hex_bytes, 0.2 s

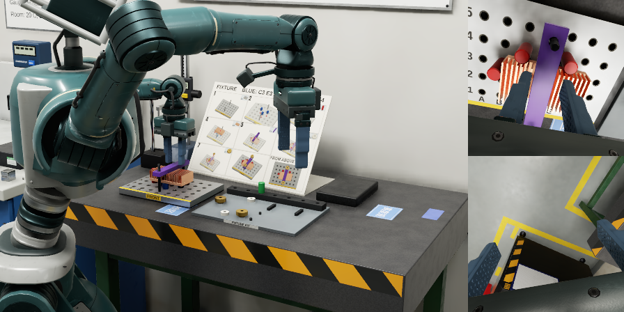R 104 336 1224, 0 100 0, -18 0 98, 110. L -166 561 1960, 0 100 0, 87 0 -50, 33. Base. Camera 659, 0 27 96, 100 0 0

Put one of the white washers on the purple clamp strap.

80080080080080080000081A9BE765800800800B26800800800
